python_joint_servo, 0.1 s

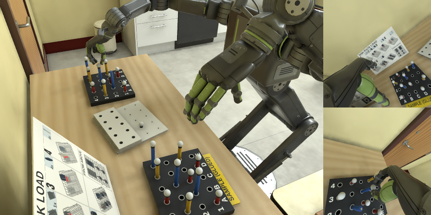R joints 97 46 -98 82 -121 79 -101, 615 -333 146, -1 0 -100, 78 -63 -1, 19, tips 15 30 124, 23 64 125, 7 63 125, -10 40 66, -21 39 59. L joints 104 67 -64 97 -98 96 -152, 477 369 360, 0 0 -100, -100 0 0, 96, tips 15 12 123, 21 -106 124, 4 -106 125, -13 -107 122, -28 -104 102. Torso joints 372. Base. Camera 737 717 678, -30 -73 -61, -93 38 0
right.servo_j([1.692, 0.802, -1.716, 1.429, -2.106, 1.375, -1.762])
right.gripper.move(0.019)
right.move_thumb(0.015, 0.030, 0.124)
right.move_index(0.023, 0.064, 0.125)
right.move_middle(0.007, 0.063, 0.125)
right.move_ring(-0.010, 0.040, 0.066)
right.move_little(-0.021, 0.039, 0.059)
left.servo_j([1.817, 1.166, -1.110, 1.700, -1.713, 1.680, -2.651])
left.gripper.move(0.096)
left.move_thumb(0.015, 0.012, 0.123)
left.move_index(0.021, -0.106, 0.124)
left.move_middle(0.004, -0.106, 0.125)
left.move_ring(-0.013, -0.107, 0.122)
left.move_little(-0.028, -0.104, 0.102)
torso.move(0.372)
base.move(0.000, 0.000, 0.000)

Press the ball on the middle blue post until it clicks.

right.servo_j([1.692, 0.802, -1.716, 1.430, -2.106, 1.376, -1.762])
right.gripper.move(0.012)
right.move_thumb(0.015, 0.033, 0.124)
right.move_index(0.023, 0.060, 0.125)
right.move_middle(0.007, 0.058, 0.125)
